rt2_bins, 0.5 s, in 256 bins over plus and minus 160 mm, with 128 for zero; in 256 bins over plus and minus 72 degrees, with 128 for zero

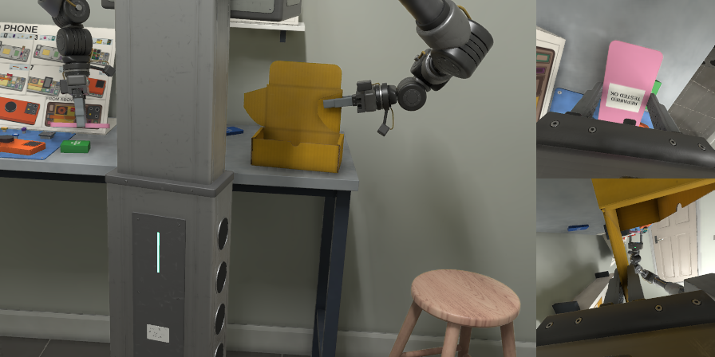R 444 -200 152, -9 98 -20, -100 -9 0, 8. L 315 426 60, -18 -17 -97, -88 -42 24, 71. Base. Camera -1236 -452 495, 92 22 -31, 25 -97 5

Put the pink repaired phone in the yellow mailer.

0 128 128 128 128 128 128 255 131 91 183 133 114 109 109 128 128 128
